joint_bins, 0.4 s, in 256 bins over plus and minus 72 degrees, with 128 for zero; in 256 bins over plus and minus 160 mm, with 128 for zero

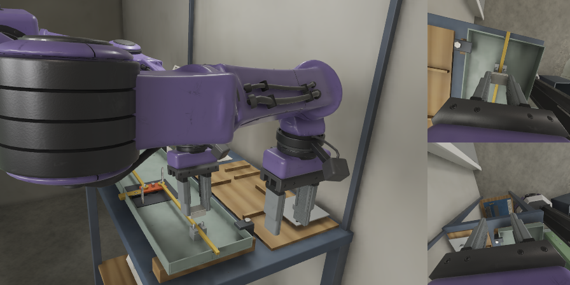R joints 146 83 30 108 63 101 81, 440 -434 174, 0 0 -100, -100 0 0, 51. L joints 83 -15 82 73 -70 -84 -157, 378 -229 99, 0 -20 -98, -100 -2 1, 35. Torso joints 822. Base. Camera 92 -778 483, 47 80 -36, 87 -49 5

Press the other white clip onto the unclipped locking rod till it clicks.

128 128 128 128 128 128 128 137 128 128 128 127 128 128 128 68 128 128 128 128
